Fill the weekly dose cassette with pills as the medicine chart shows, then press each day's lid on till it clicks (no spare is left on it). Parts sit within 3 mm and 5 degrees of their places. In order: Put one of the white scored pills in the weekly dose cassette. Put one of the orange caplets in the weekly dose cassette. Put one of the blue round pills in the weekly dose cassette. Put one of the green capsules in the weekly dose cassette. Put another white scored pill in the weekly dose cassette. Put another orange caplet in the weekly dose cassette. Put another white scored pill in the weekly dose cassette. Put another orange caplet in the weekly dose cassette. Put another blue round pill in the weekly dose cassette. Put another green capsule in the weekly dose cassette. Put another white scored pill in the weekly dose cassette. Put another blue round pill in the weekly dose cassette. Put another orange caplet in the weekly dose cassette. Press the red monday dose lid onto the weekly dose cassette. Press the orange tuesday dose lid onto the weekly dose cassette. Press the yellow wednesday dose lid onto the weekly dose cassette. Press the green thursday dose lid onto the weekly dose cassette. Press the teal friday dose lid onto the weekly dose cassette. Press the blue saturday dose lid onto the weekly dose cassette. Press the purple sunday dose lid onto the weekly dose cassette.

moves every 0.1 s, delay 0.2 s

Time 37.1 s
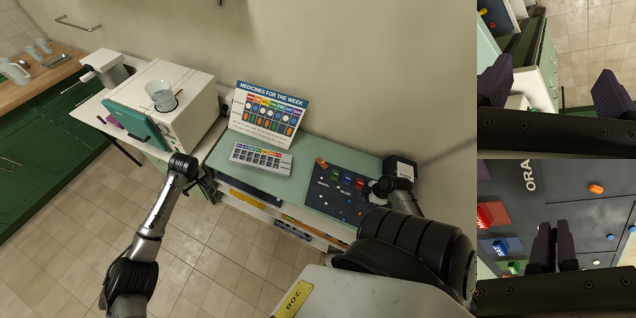C560 R649695309500600500465500406007e632634231 L456665314500600500426500433094e434628236

R449500537e488517533
R449500536e486516535
R448500536500499501500e483516537
R448500537e481515539
R449500537500499500500e478514541
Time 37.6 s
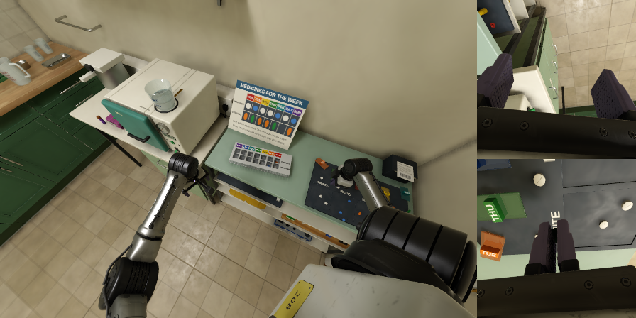C560 R621695329501600500467500406007e625643248 L456665314500600500426500433094e434628236

R449500537500498500500e476512541
R448500536e473510542
R449500536500499500500e471509541
R449500537e468506542
R448500537501499500500e465504541
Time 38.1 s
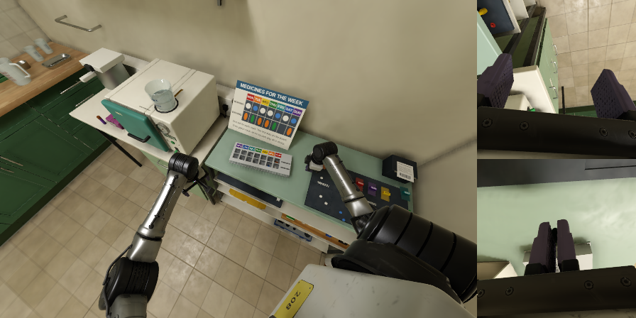C560 R593696349500600499469500405007e613650270 L456665314500600500426500433094e434628236

R447500534e462502538
R447502530500499501500e461501535
R451504522e463500526
R457507512
R465512499
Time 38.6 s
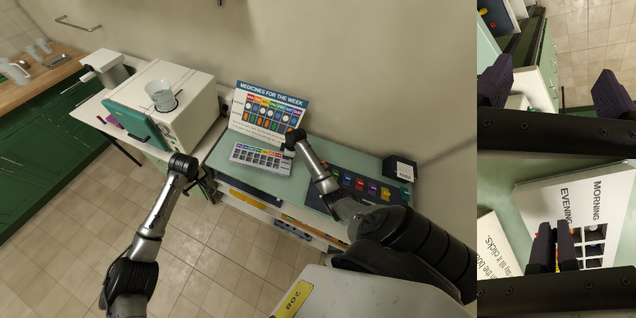C560 R565696368500600500471500404007e594652292 L456665314500600500426500433094e434628236

R473516491
R485515491
R494511496
R499505500
hold
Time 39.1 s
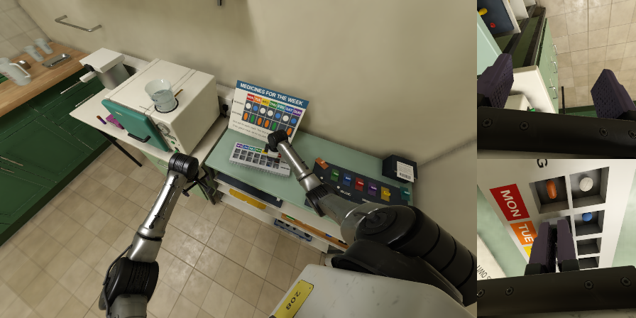C559 R546696369500600500473500404007e581648296 L455659313500600500427500432094e435621234

hold
R500500500500500499519
hold
hold
hold
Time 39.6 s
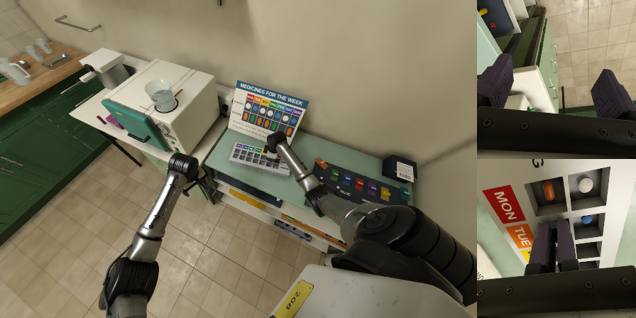C559 R545698369501600500473500404007e581648296 L456659313500600500427500432094e435621234

hold
hold
R500499500
R501494500
R503488498
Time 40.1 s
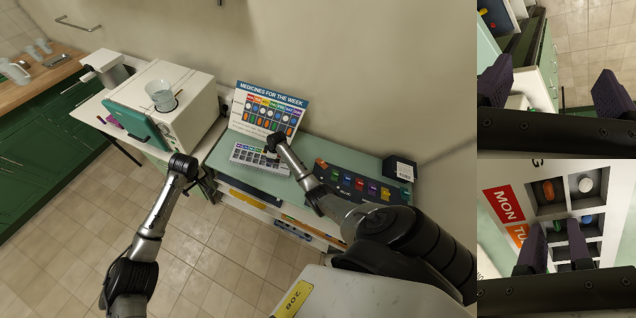C559 R545698369501600500473500404026e581648296 L455659313500600500427500432094e435621234

R510483491
R520482482
R533488471500502500500
R543495463500503501500e535505460
R548499458500503500500e536503454
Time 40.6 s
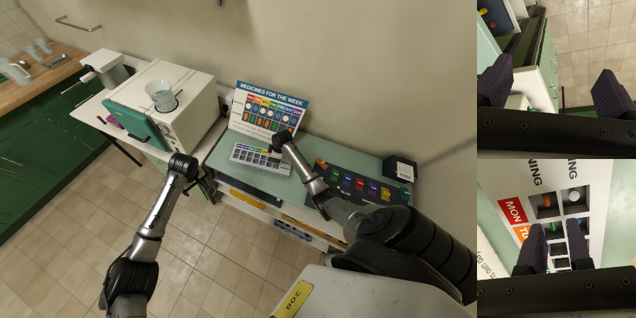C559 R552690364500600500473500404026e587648292 L455659313500600500427500432094e435622234

R548500457500504500500e536499453
R548501458499504500500e534496452
R548501458499504500500e530493452
R548501457500504500500e528489450
R549501457500504500500e526486450
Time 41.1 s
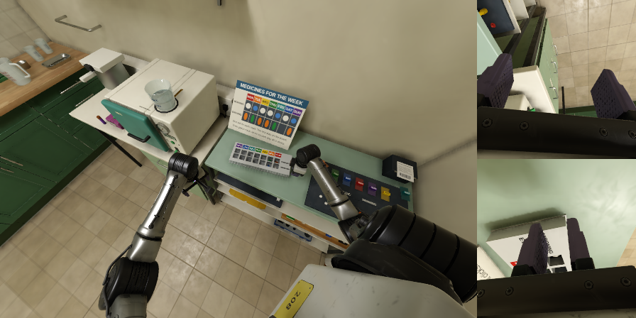C560 R579695341500600500464500407026e606655267 L456665314500600500426500433094e434628236

R548502459500504500500e521485452
R544503462500503499500e517484456
R535510469499502499500e511486465
R526516478e505491477
R513518489
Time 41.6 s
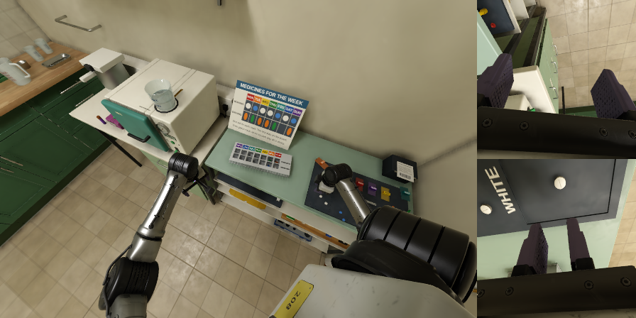C560 R604696319500600500458500409026e619647241 L456665314500600500426500433094e434628236

R504515496500500500500
R500508500
hold
R500500500
hold
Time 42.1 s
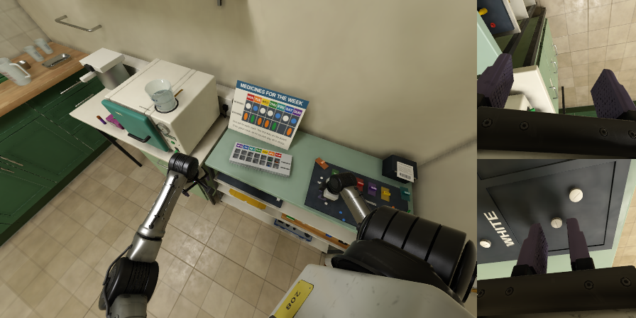C559 R608697316500600500459500409026e620639236 L456659313500600500427500432094e435622234

R500501500
R500503500
R500505499
R500509499
R500512499
R500510500
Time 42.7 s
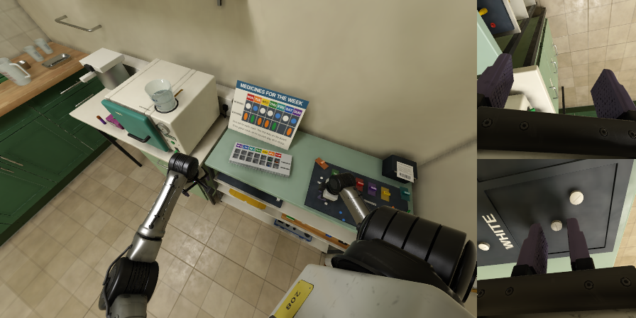C559 R608699316500600500459500409026e620640236 L455659313500600500427500432094e435621234

R500506500
R500503500
hold
hold
hold
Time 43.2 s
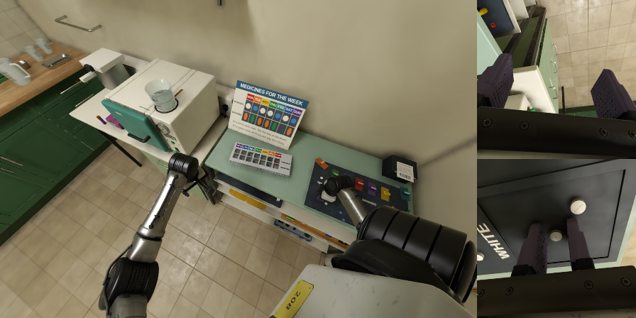C559 R608703316500600500459500409026e619640237 L455659313500600500427500432094e435621234

R500500500500500500482
hold
hold
hold
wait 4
R500497500500500500495
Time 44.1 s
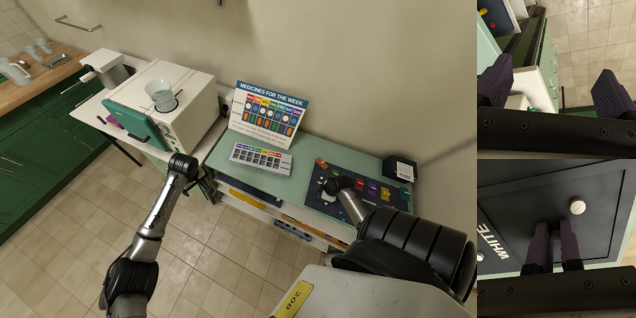C559 R608703316500600500459500409013e619640237 L455659313500600500427500432094e435621234

R500491500
R497484502
R492476505
R481474512
R466478520e490512521
R453486526
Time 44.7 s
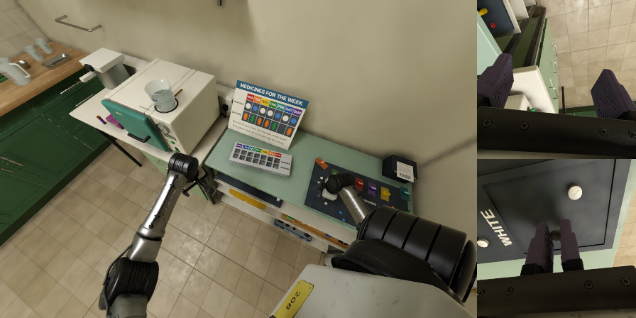C560 R607702315500600500458500409013e620646235 L456666314500600500426500433094e434628236

R446493529
R445497531
R445499531e468518540
R445500530e464516538
R445500530e463512538
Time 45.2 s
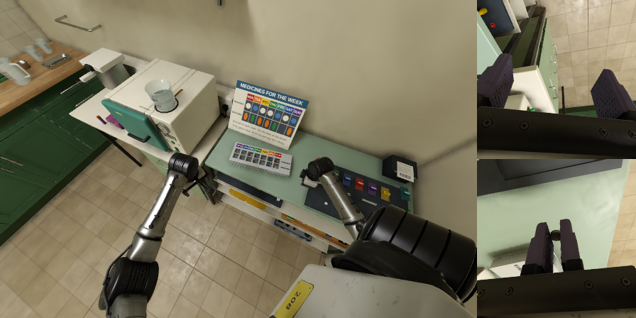C560 R583695329501600500458500409013e610654252 L456665314500600500426500433094e434628236

R446500532e462509539
R446501533
R448503533
R453505534
R463509533
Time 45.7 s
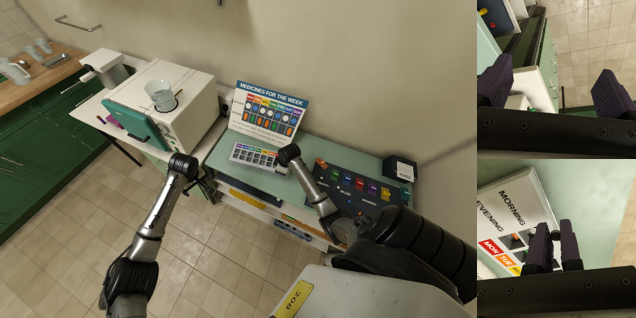C560 R554696346501600499458500409013e590660274 L456665314500600500426500433094e434628236

R475514530
R486515521
R494514511
R499510503
hold
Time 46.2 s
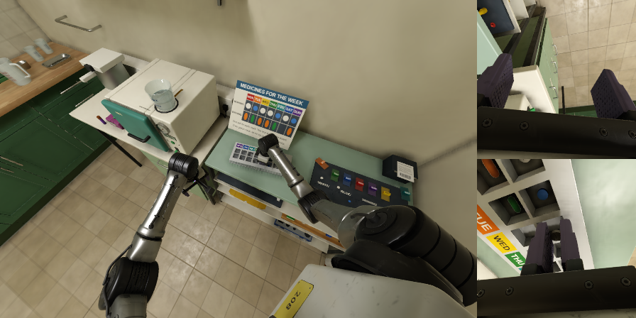C560 R536701362501600499458500409013e574657290 L456665314500600500426500433094e434628236

hold
hold
hold
R500500500500500500510
R500500500
hold
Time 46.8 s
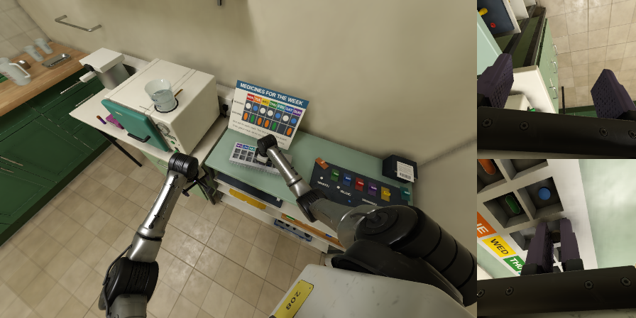C560 R535704363500600500458500409013e573657291 L456665314500600500426500433094e434628236

hold
R500497500
R501490500
R509484497
R521481491
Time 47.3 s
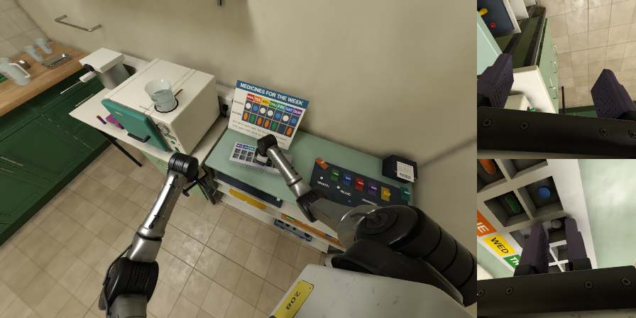C560 R535703363500600500458500409023e573657291 L456665314500600500426500433094e434628236

R537485485500502500500e526503481
R551492480500506500500e532504473
R559498477500511500500e535503467
R561500476500516500500e532502465
R561500475500519500500e527500464
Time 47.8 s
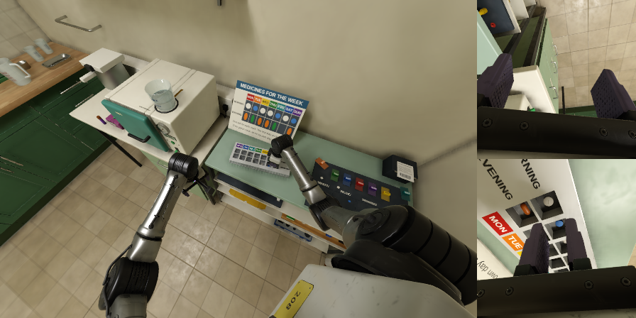C560 R553695356500600500452500412023e584658283 L456665314500600500426500433094e434628236

R561500475499521500500e523499465
R561501476499522500500e520498467
R561501477500522499500e518498468
R561500476500522499500e515497470
R561500476500521500500e513496473
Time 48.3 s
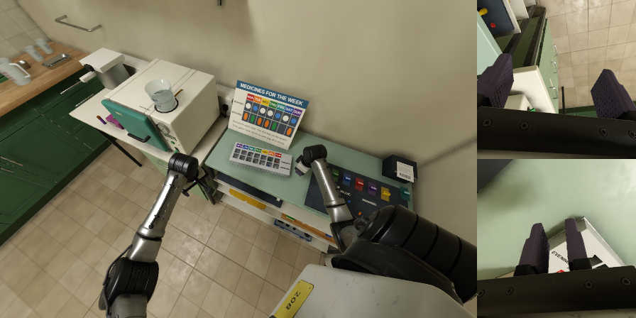C560 R587695343500600500423500436023e599658264 L456666314500600500426500433094e434628236

R561500476500521500500
R561500476500522499500
R561500476500522499500
R561501476500522500500
R561500476500521500500
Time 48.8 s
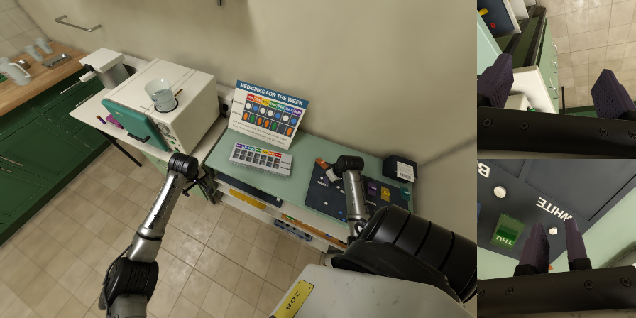C560 R620695329500600500404500472023e606656250 L456665314500600500426500433094e434628236

R561500476500521500500
R561500476500522499500
R561500476500522499500e513492501
R561500476500521500500e515490504
R560500477500518500500e519487506
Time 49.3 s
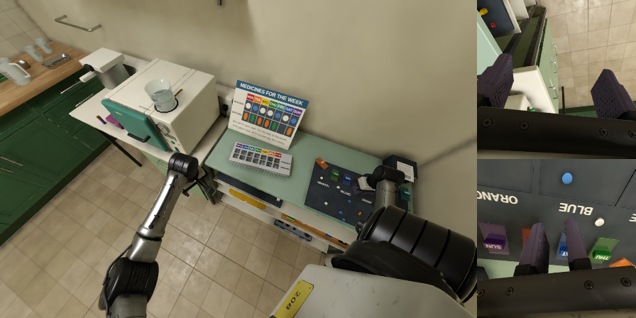C560 R654695316500600500401500513023e613651244 L456665314500600500426500433094e434628236

R561500476499514499500e524484507
R560501477499509499500
R554504479500504499500
R543511484500501499500
R527516490
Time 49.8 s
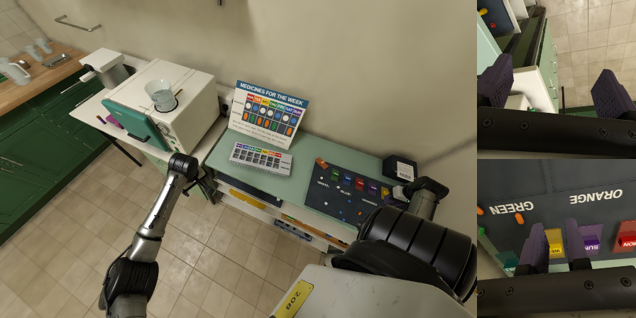C560 R686696303499600500408499539023e625644248 L456665314500600500426500433094e434628236

R512516496
R503512499
hold
R500502500
R500501500
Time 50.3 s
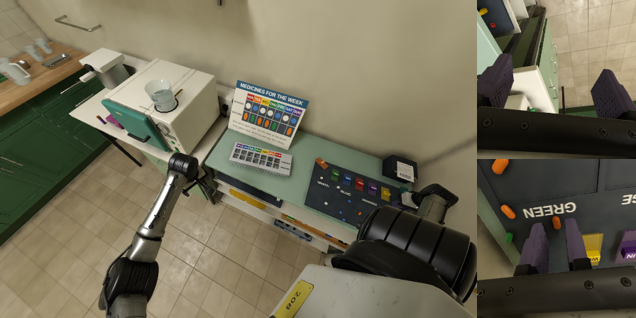C560 R696703299500600500408500539023e631638253 L456665314500600500426500433094e434628236

hold
hold
R500502500
R500505500
R500509500500499500500
R500512500
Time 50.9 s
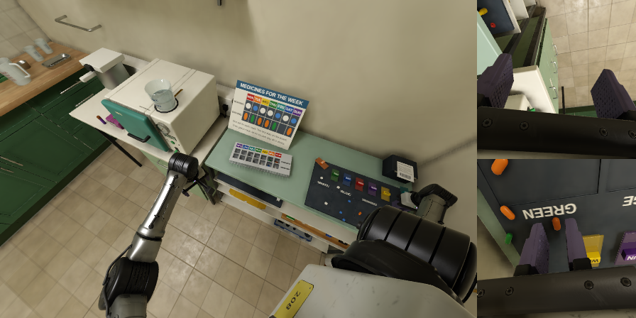C560 R696703299500600500408500539023e631638254 L456665314500600500426500433094e434628236

R500510501
R500506501
R500503500
hold
hold
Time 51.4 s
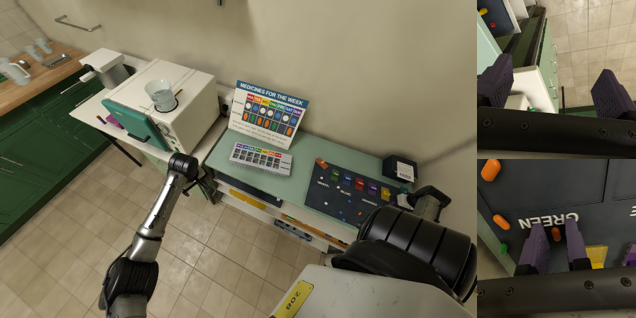C560 R696708299500600500408500538023e631638256 L456665314500600500426500433094e434628236

hold
R500500500500500500477
hold
hold
hold
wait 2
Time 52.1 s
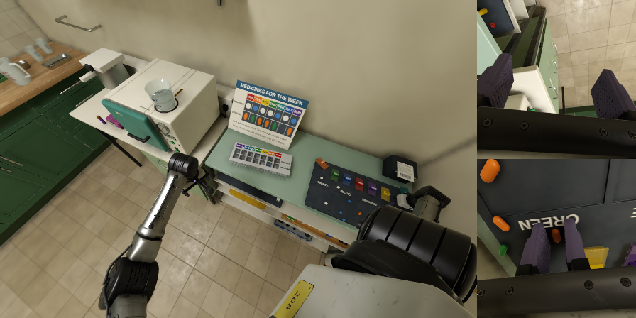C560 R696708299500600500408500538016e631638256 L456665314500600500426500433094e434628236

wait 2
R500499500
R500495500
R499488501
R493479504
R484474509500499500500
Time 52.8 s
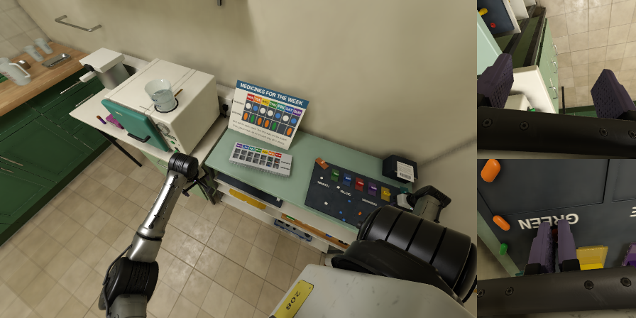C560 R696707299500600500408500538008e631638256 L456665314500600500426500433094e434628236

R468477516500497500500
R454484524500494501500
R445492529500489501500e477518496
R442497531500483501500e478517500
R442500531500479501500
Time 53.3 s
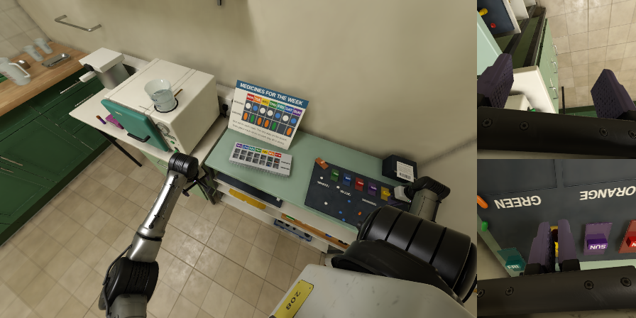C560 R684696306501600500406501534008e626643248 L456665314500600500426500433094e434628236

R442501530500478501500
R442500531500478501500
R442501531500477501500
R442501531500477500500
R442501531500477500500
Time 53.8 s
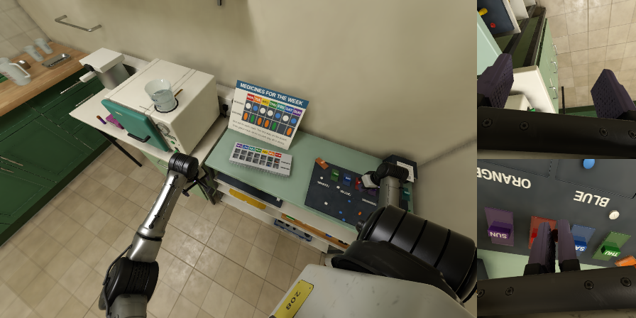C560 R653695322500600500400500498008e616650249 L456665314500600500426500433094e434628236

R441500531500477501500e489507520
R443500531500477501500e488506523
R443500531500477500500
R442500531500477500500
R443500530500478501500
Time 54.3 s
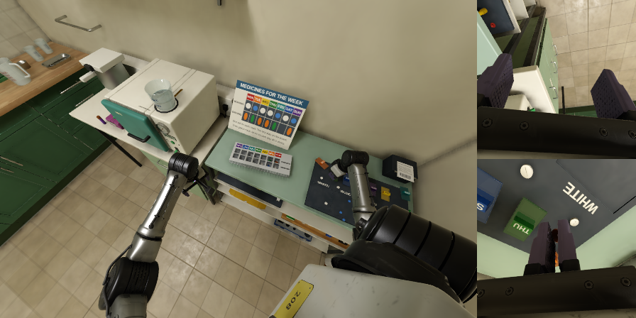C560 R622695339500600500410500457008e611653258 L456665314500600500426500433094e434628236

R443500530500478501500
R443500530500477500500
R443500530500477500500e480500536
R443500530500478501500e476499537
R443499530500479501500e474497538
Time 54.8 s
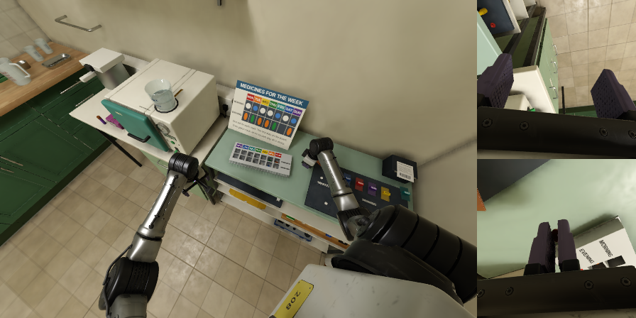C560 R591695355501600500436500423008e605654275 L456665314500600500426500433094e434628236

R443500529500482500500e470495537
R443501527501485500500e465495534
R444503521501491501500
R448507512500496501500
R458512500500499500500
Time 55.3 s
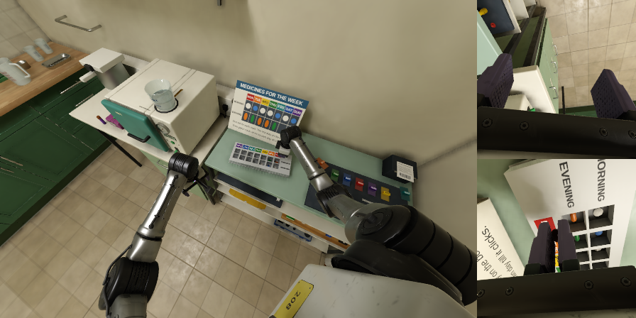C560 R559696371501600500468500405008e589652295 L456665314500600500426500433094e434628236

R467515492
R481515491
R492513495
R499507499
hold
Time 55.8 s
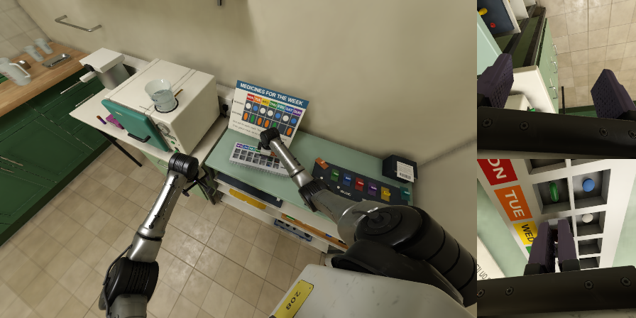C560 R539702372500600500471500404008e575653299 L456666314500600500426500433094e434628236

hold
R500500500
R500500500500500500518
hold
hold
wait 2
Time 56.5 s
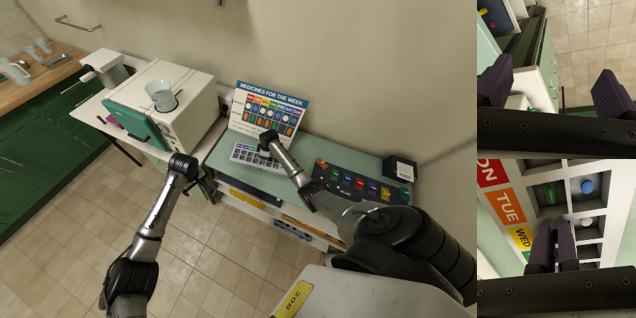C560 R538704372500600500471500404008e575653299 L456666314500600500426500433094e434628236

hold
R500499500
R500494500
R503487499
R514483495
